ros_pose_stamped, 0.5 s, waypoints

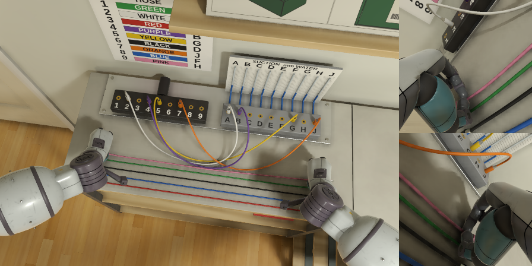R 774 -346 5, 3 -37 -93, 100 3 2, 0, tips 25 48 134, 28 65 135, 9 55 79. L 756 387 4, -1 37 -93, -100 -4 -1, 0, tips 23 -48 133, 29 -66 135, 9 -56 78. Base. Camera 478 -9 1094, 34 6 -94, 16 -99 -1
right_pose: {position: {x: 0.7743, y: -0.3464, z: 0.0046}, orientation: {x: 0.684, y: 0.704, z: -0.126, w: 0.143}}
right_gripper: {position: 0.0000}
right_thumb: {thumb_x: 0.0250, thumb_y: 0.0483, thumb_z: 0.1336}
right_index: {index_x: 0.0280, index_y: 0.0652, index_z: 0.1355}
right_middle: {middle_x: 0.0086, middle_y: 0.0548, middle_z: 0.0790}
left_pose: {position: {x: 0.7557, y: 0.3870, z: 0.0039}, orientation: {x: -0.708, y: 0.680, z: 0.135, w: 0.134}}
left_gripper: {position: 0.0000}
left_thumb: {thumb_x: 0.0235, thumb_y: -0.0484, thumb_z: 0.1333}
left_index: {index_x: 0.0285, index_y: -0.0656, index_z: 0.1348}
left_middle: {middle_x: 0.0087, middle_y: -0.0559, middle_z: 0.0784}
base: {forward: 0.0000, left: 0.0000, turn_left: 0.000}

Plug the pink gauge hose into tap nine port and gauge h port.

right_pose: {position: {x: 0.7738, y: -0.3442, z: 0.0331}, orientation: {x: 0.684, y: 0.704, z: -0.126, w: 0.144}}
right_thumb: {thumb_x: 0.0258, thumb_y: 0.0591, thumb_z: 0.1278}
right_index: {index_x: 0.0297, index_y: 0.0552, index_z: 0.1297}
right_middle: {middle_x: 0.0086, middle_y: 0.0562, middle_z: 0.0768}
left_pose: {position: {x: 0.7561, y: 0.3840, z: 0.0321}, orientation: {x: -0.708, y: 0.680, z: 0.135, w: 0.134}}
left_thumb: {thumb_x: 0.0253, thumb_y: -0.0590, thumb_z: 0.1277}
left_index: {index_x: 0.0292, index_y: -0.0562, index_z: 0.1293}
left_middle: {middle_x: 0.0087, middle_y: -0.0569, middle_z: 0.0764}
